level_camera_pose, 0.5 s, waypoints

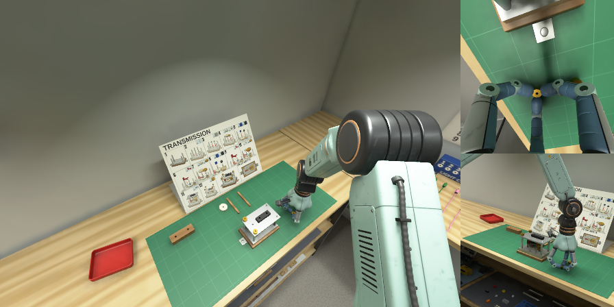R 259 719 445, -1 100 0, 19 0 98, 14, tips 0 -15 132, 13 7 132, -13 7 132. Base. Camera 724, 0 66 75, 100 0 0
R565680361499600500519500598014t500500500i500500500m500500500 B500500500

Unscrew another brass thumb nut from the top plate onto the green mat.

R565676361499600500520500598019t500498501i502502501m499501500
